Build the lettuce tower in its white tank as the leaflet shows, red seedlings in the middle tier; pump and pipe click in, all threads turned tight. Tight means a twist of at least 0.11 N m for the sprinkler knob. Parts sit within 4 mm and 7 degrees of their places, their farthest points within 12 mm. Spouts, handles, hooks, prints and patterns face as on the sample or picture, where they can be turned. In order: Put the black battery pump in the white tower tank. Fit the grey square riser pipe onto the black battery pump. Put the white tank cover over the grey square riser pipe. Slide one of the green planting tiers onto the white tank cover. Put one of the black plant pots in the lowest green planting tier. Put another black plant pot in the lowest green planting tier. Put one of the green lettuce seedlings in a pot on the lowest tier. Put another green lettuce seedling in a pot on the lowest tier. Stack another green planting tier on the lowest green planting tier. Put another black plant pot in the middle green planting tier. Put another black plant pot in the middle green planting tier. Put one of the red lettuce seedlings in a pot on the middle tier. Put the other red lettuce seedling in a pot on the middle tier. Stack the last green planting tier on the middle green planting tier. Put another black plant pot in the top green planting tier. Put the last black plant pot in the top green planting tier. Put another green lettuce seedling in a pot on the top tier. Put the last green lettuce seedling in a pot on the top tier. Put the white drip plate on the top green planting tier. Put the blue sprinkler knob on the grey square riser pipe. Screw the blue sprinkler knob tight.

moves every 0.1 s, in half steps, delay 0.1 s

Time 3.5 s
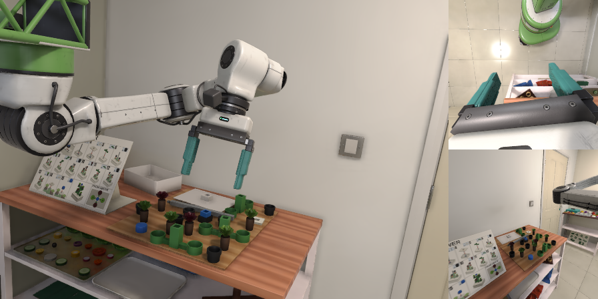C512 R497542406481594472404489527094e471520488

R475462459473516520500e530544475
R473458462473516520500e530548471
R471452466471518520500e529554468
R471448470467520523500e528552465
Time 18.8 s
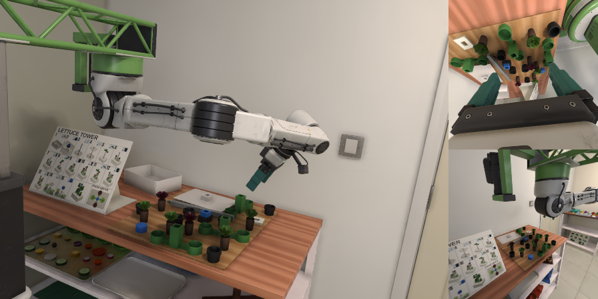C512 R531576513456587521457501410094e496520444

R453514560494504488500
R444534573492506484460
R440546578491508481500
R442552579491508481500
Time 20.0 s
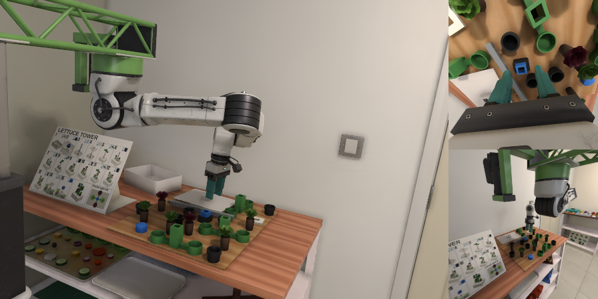C512 R496609558496600503444500417045e514519481

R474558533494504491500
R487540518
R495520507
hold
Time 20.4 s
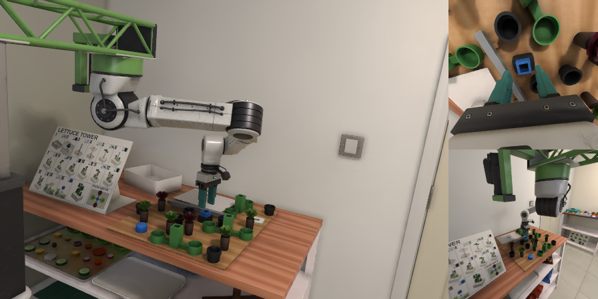C512 R493619563500600500443500418045e516524492

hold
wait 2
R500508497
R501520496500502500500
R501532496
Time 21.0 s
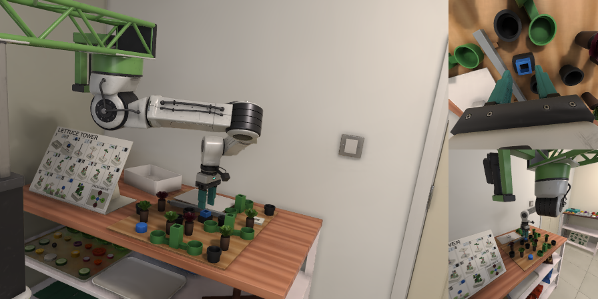C512 R493619563500600500443500418045e516525492

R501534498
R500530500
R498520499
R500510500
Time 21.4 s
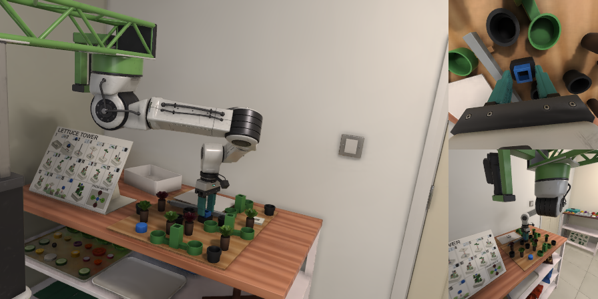C512 R493626562500600500442500419045e516530492

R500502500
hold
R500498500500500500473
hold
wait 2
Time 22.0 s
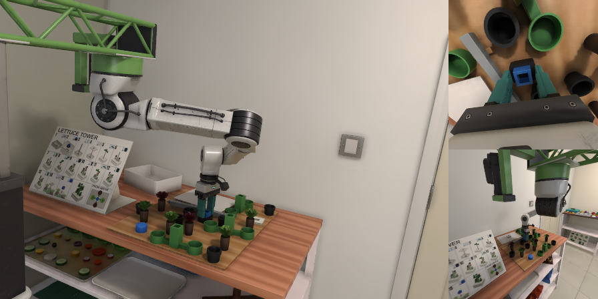C512 R493627562500600500442500418045e516530493

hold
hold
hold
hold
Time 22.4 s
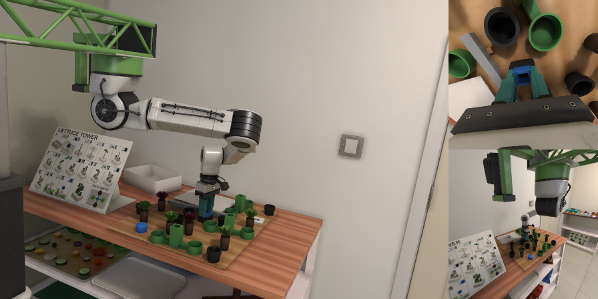C512 R493627562500600500442500418029e516530493

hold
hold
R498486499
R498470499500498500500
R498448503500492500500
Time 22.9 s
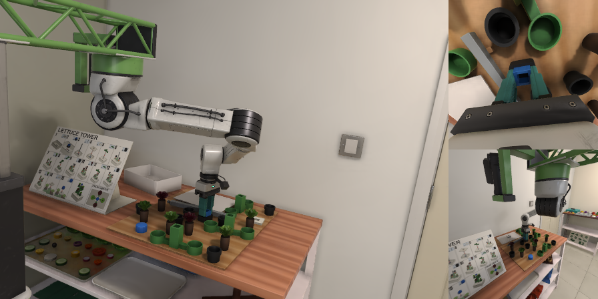C512 R493624562500600500442500418029e516528492

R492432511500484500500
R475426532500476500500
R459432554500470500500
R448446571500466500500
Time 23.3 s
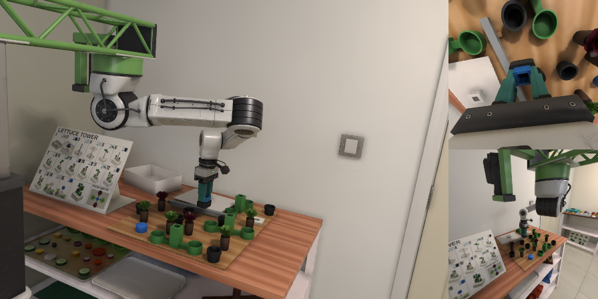C512 R488610569500600500457500410029e516519498

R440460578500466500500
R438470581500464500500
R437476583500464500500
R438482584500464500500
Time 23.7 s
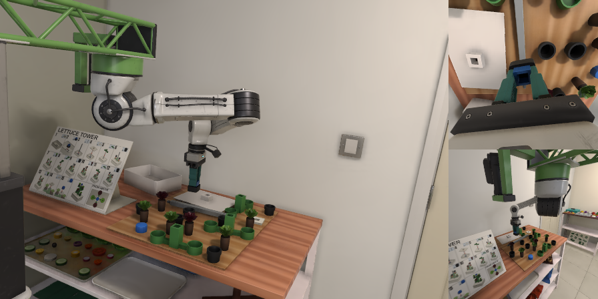C512 R475603586500600500482500402029e515517519

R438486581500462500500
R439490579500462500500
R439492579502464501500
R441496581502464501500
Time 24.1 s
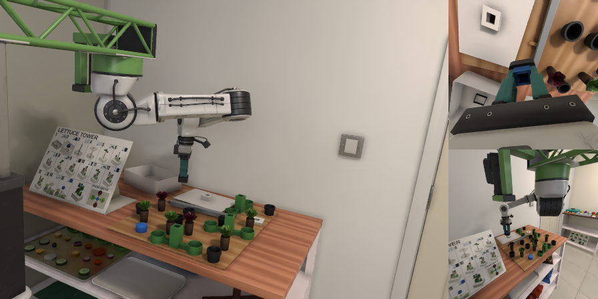C512 R464601601500600499506499400029e510518534

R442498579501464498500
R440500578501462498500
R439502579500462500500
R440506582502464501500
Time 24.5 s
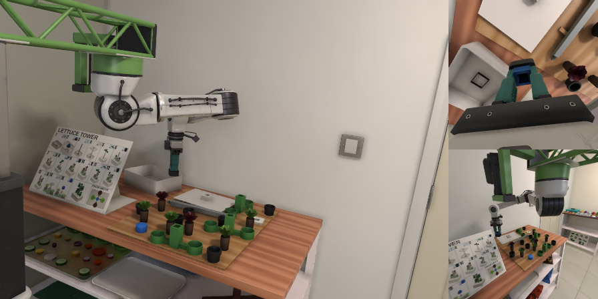C512 R451601618500600499533499406029e501520553

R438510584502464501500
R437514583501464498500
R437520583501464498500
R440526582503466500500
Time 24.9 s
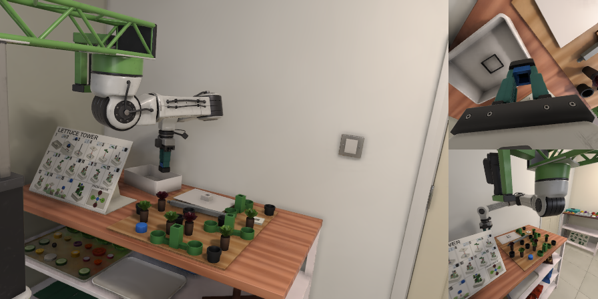C512 R436604638500600499560499420029e483526574

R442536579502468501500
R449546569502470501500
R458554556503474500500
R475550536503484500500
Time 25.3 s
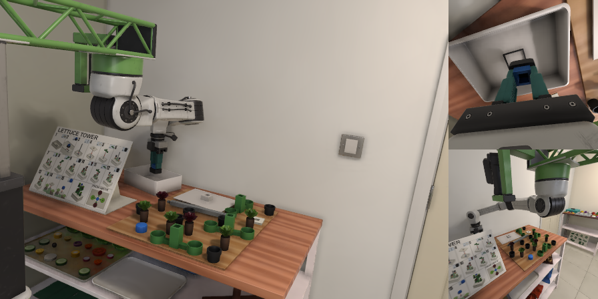C512 R425614653500600500576500435029e466535584

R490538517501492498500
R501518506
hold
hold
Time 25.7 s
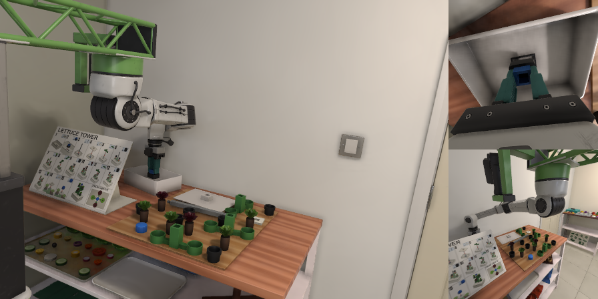C512 R423619655500600500578500438029e462538586

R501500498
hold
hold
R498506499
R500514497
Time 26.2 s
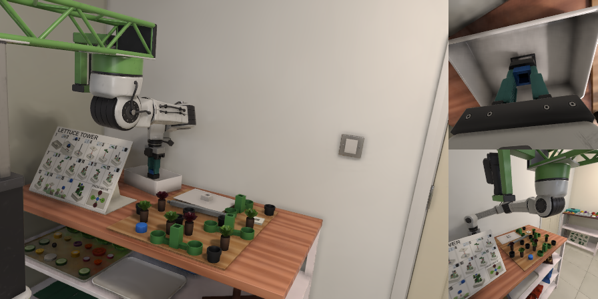C512 R423619655500600500578500438029e462538586

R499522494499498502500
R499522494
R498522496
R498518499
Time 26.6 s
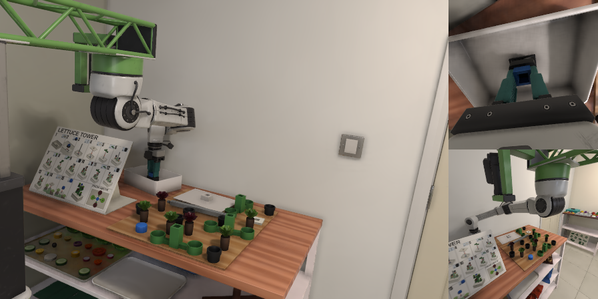C512 R423624654500600499579500438029e461541585

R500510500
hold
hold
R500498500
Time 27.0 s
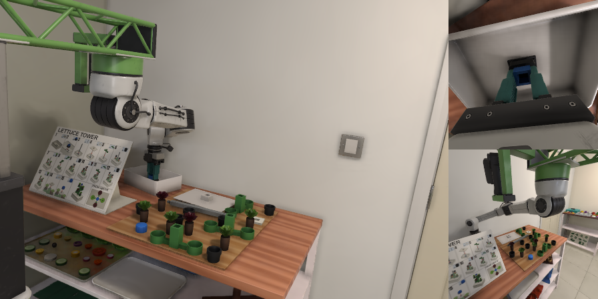C512 R423626654500600499579500438029e461542585

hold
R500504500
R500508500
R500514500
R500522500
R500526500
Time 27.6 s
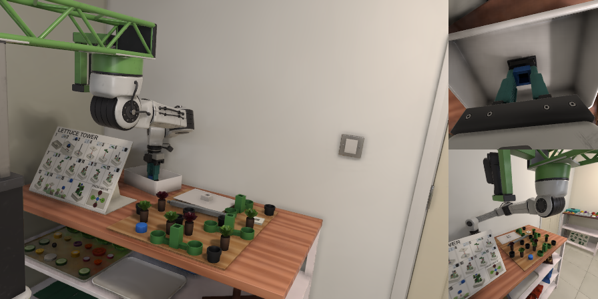C512 R423626654500600499579500438029e461542585

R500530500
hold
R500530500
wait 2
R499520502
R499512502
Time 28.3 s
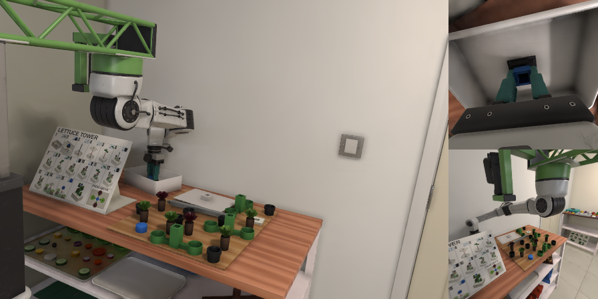C512 R423626654500600499579500438029e461543586

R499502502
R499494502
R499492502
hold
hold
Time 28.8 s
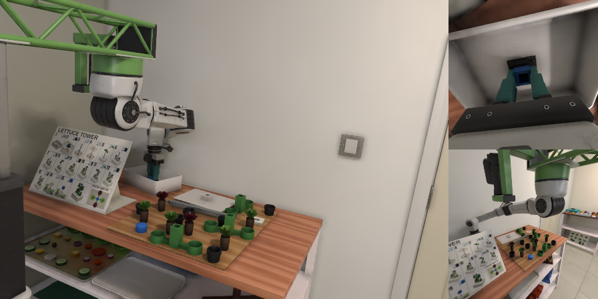C512 R423626654500600499579500438029e461542585

R499494502
R499498502500500500511
hold
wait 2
R500500500
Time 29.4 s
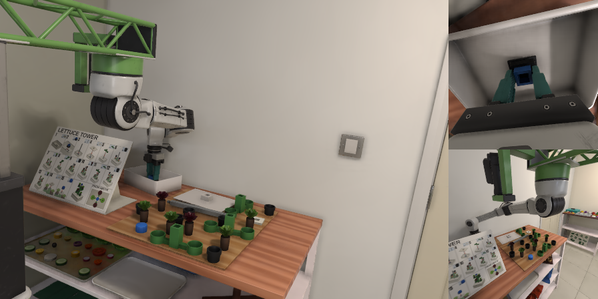C512 R423626654500600499579500438040e461542586

hold
hold
hold
R500486500500498500500
R501470498499494502493
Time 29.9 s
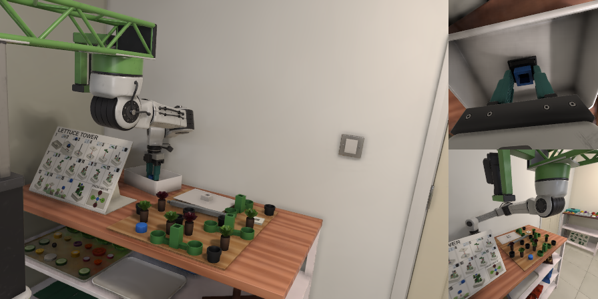C512 R423625654500600499579500439040e461542586

R506448492495486504500
R513436482492476504500
R522438469491468506500
R532448454491464506500
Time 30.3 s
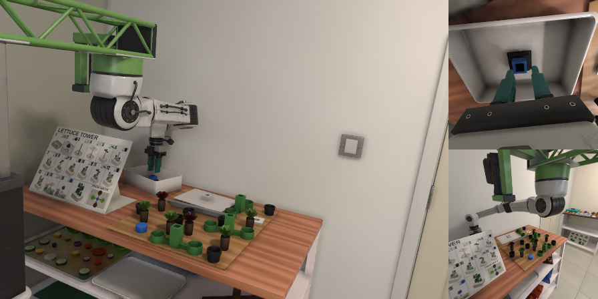C512 R425613651497600495588500452033e466536584

R540458447489464505500
R540466443488464504500
R542476444488466504500
R542480444488466504500
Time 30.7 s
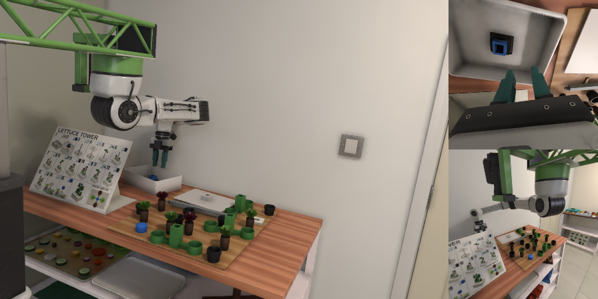C512 R434606639497599486597500477033e477531578

R542484444487464501500
R544486445487464501500
R544490445487464501500
R544492445488464499500
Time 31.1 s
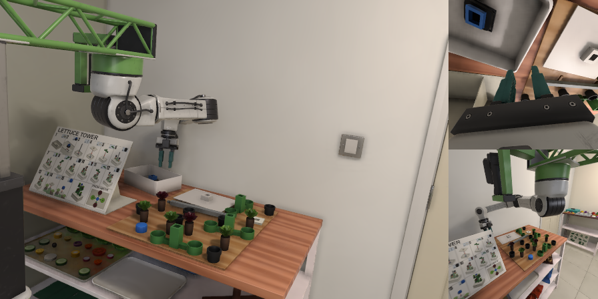C512 R443603627501597477600500504033e485528572

R542494447487466498500
R544496448487466498500
R544496448488464496500
R542498447490464498500
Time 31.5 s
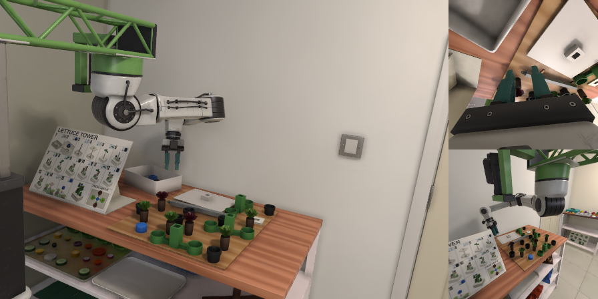C512 R451602617508595471596500526033e489526568

R544500448489466495500
R544502448489466495500
R544504448489464495500
R547506447489464495500
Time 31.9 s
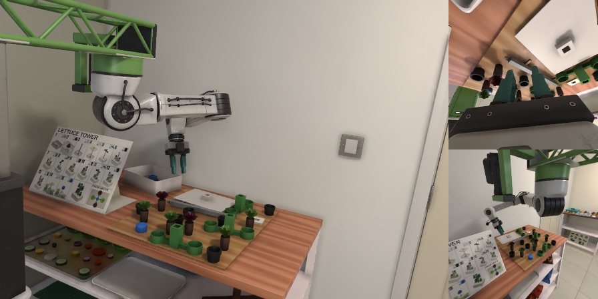C512 R462603605521592467584500554033e495522561

R547508447490464493500
R547510447491466491500
R547514447491466491500e522494469
R547518447491464491500e522496469
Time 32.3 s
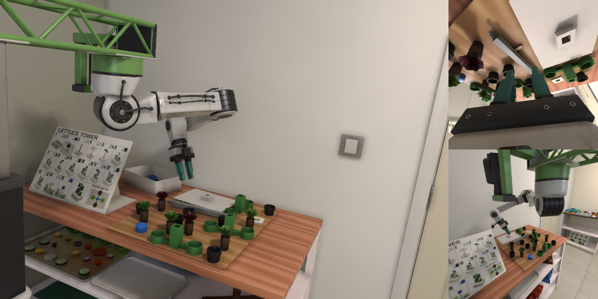C512 R471605595533589468570500571033e499519556

R547526447492464490500e517490473
R547532450494464491500e517492473
R542542454494466491500
R537548462494470491500
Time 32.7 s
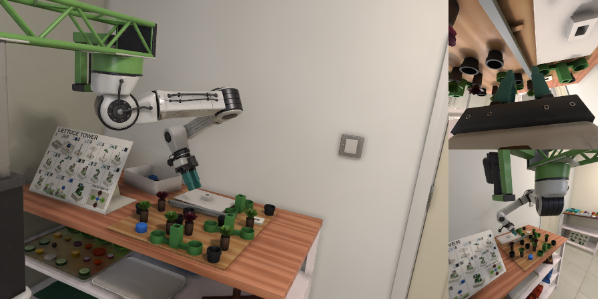C512 R482612583548584475546500589033e504518549

R522548476497480493500
R511534488500490497500
R502518497
R500506500
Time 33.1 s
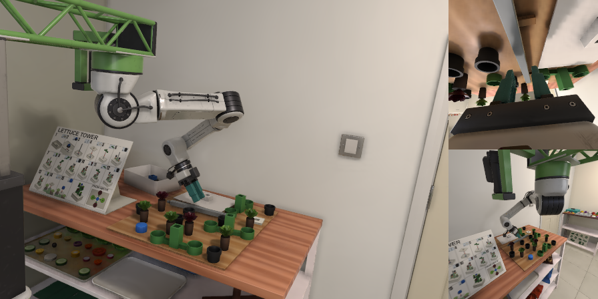C512 R485620579553582479537500593033e504521548

hold
hold
R500510500
R501520498
R500530497
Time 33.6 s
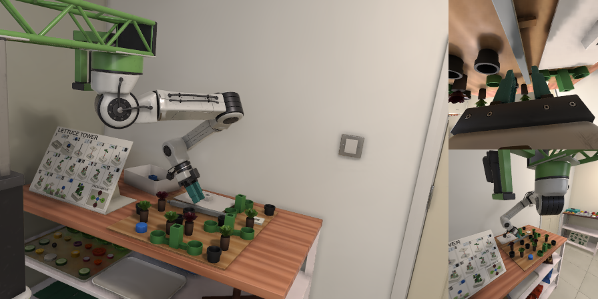C512 R485621579553582479537500593033e504522549

R501534498
R500532500
R500520500
R498510499
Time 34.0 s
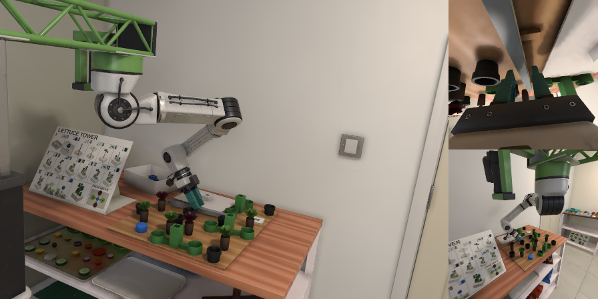C512 R486628579553582479537500593033e503528550

hold
hold
R500498500500500500475
hold
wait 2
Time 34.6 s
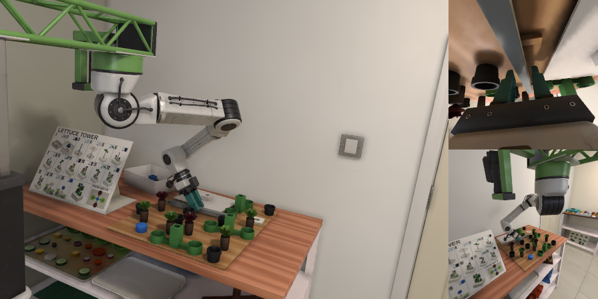C512 R486629579553582479537500593033e503528550

hold
hold
hold
hold
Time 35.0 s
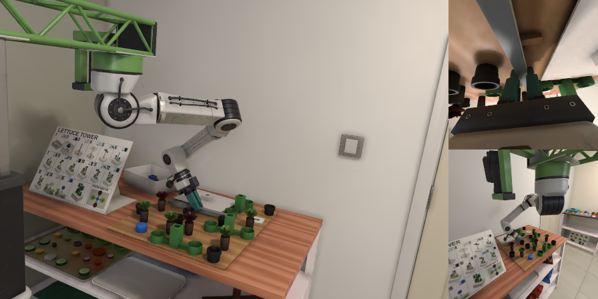C512 R486629579553582479537500593017e503528550

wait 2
R500484500
R499466502502500501500
R494440505505502511500
R485422514508506523500
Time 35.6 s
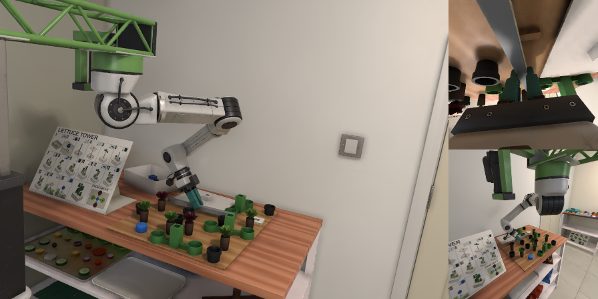C512 R485626579553582479537500593017e503526549

R472416529513506531500
R459420544515506535500
R450428553516508536500
R449438559516508536500e512500472
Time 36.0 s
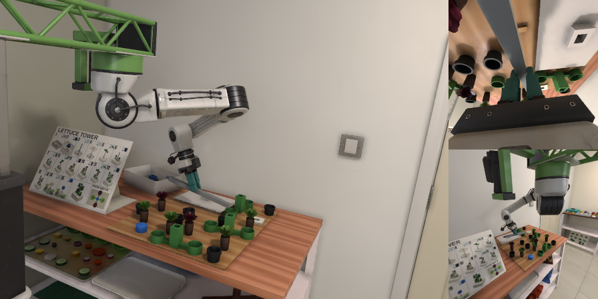C512 R478607587531594486541500591017e508514538

R447446561518506537500
R447450561519506535500
R446452562519508535500
R445456564517508534500
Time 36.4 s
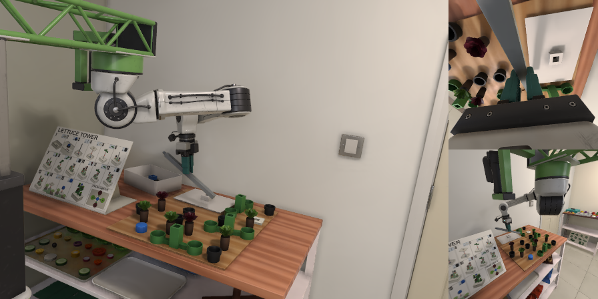C512 R467595600504600498546500589017e510517535

R447458565519508533500
R444460566520506534500
R444462566520506534500
R446462567520508534500
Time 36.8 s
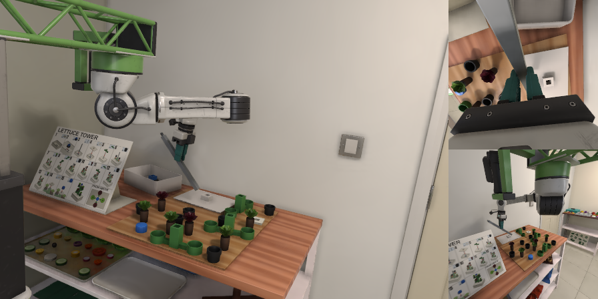C512 R457587612483598510550500587017e510522536

R443464570520508534500
R440466571523508533500
R439468572523508533500
R440470575523506533500
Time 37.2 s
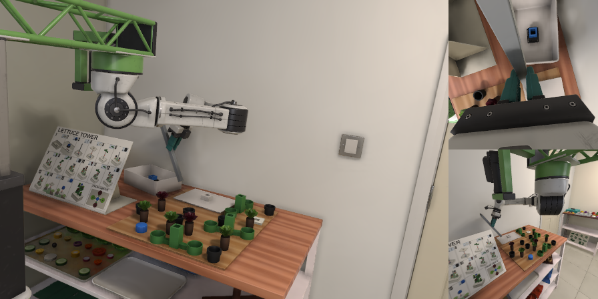C512 R443579629458586528555500583017e507534541

R436478580524506532500
R435486582524508532500
R437504578524508529500
R446522570520506527500
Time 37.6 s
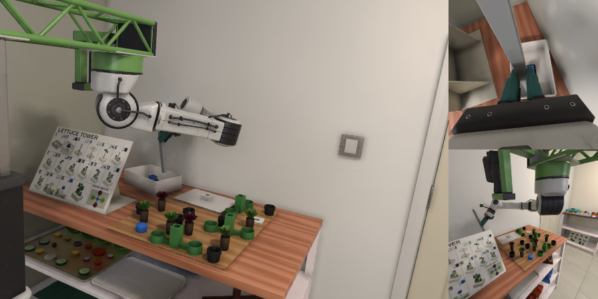C512 R430575646441568543559500580017e501547548

R463534545515504518500
R483534520509504509500
R495522504503502502500
hold
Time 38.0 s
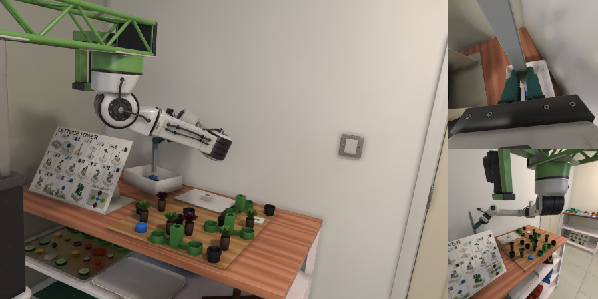C512 R423581654436557551562500579017e496557550

hold
hold
R500508500
R500516500
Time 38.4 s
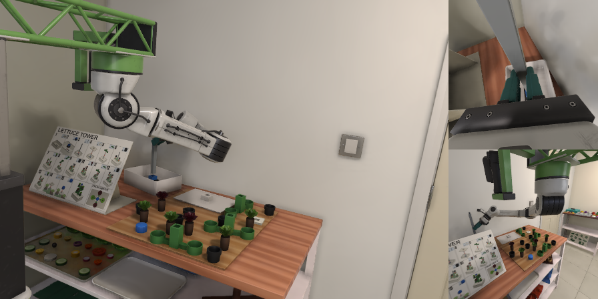C512 R423582654436557551562500579017e496557550

R498520499
R500518497
R501512498
R500506500500500500500
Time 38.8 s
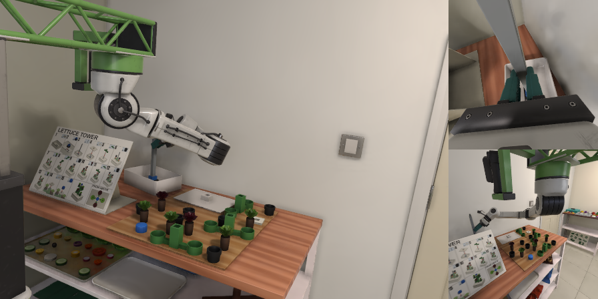C512 R423586654435557551562500579017e495560549

R500500500
hold
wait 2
R500508500
R500518500
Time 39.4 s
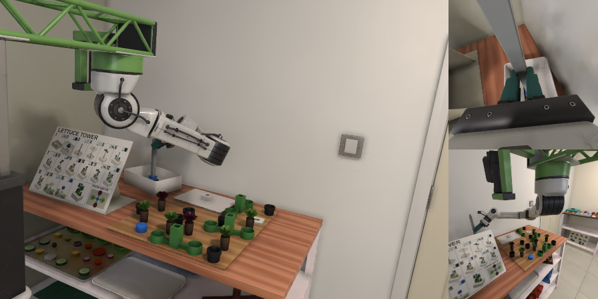C512 R423586654435557550562500579017e495561549

R500522500
R500520500
R500520500
R500528500
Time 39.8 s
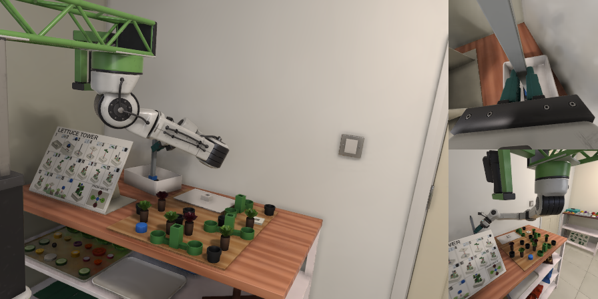C512 R423589654435557551562500579017e494562549

R497534500
R496540502
R496540502
hold
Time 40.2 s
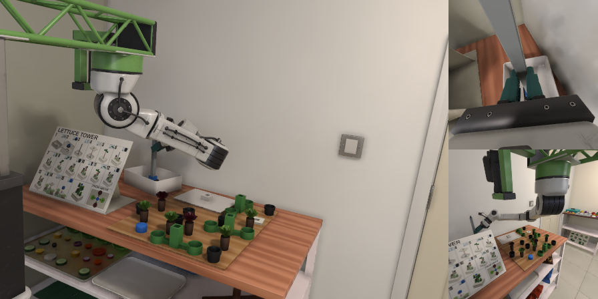C512 R423590654434555552562500579017e494564548

hold
R499532502
R499524502
R499516502
R499510502
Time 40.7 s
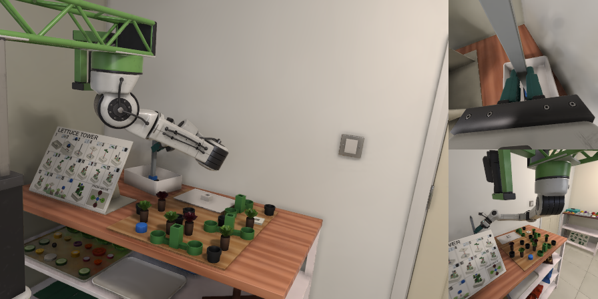C512 R423590654434555552562500579017e494564548

R499502502
R500496500
R500494500
hold
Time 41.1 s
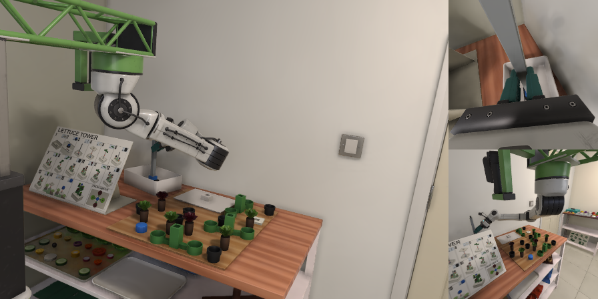C512 R423590654434555551562500579017e494564548

hold
R502498501
R502500501497500498511
hold
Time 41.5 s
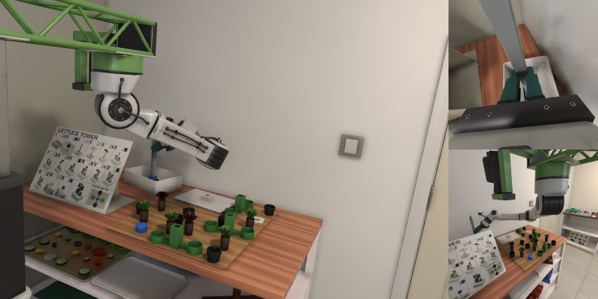C512 R423590654434556551562500579017e494564548

R500500500
hold
R500502500498500496500
hold
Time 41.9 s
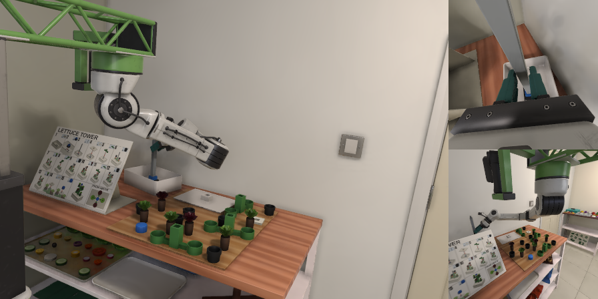C512 R423589654435556551562500579028e494563549

hold
hold
R509492491500502500500
R519484487500508500530
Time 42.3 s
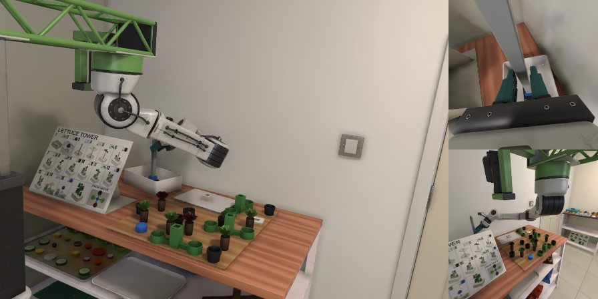C512 R423590654435557551562500579028e495562548

R528476485500518500500
R529474486498528499500
R532472486500536500500
R536474484500540500500
